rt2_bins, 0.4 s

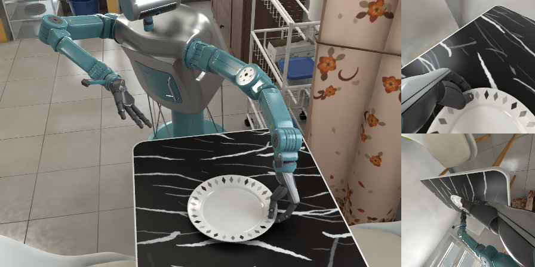R 548 228 942, 20 84 51, 0 52 -85, 47, tips 69 88 86, 34 143 97, 6 157 98. L 583 756 762, 63 -33 -70, 22 -79 57, 0, tips 18 -52 120, 22 -65 125, 4 -61 123. Camera 1379 1113 1752, -62 -47 -63, -59 81 -2

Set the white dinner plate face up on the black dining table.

0 128 128 128 128 128 128 128 128 128 128 128 128 128 128 128 128 92 163 128 130 123 159 255 128 128 128 128 128 128 128 128 128
